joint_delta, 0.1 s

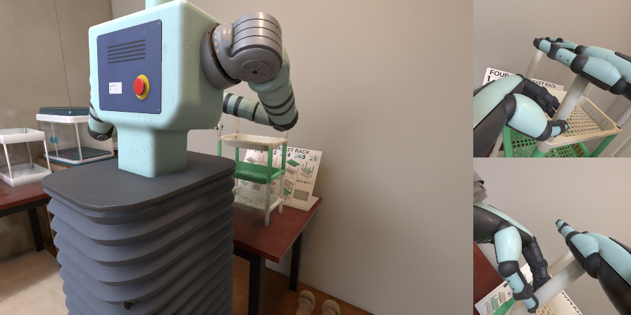R joints 67 8 -68 106 35 -113 113, 436 143 1015, 46 14 -87, 84 25 48, 24, tips 47 87 63, 22 118 84, 4 129 85. L joints 8 49 -16 119 102 -35 41, 416 136 996, -6 -96 -28, -100 8 -6, 12, tips 13 -26 104, 19 -51 106, 6 -50 105. Torso joints 282. Base. Camera -375 -476 1109, 81 53 -24, 55 -83 2

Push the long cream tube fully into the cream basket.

R497502481487479522506501t500500499i500503496 L503500500498502499501488t500485495i499510497m500506498 T499 B500500500
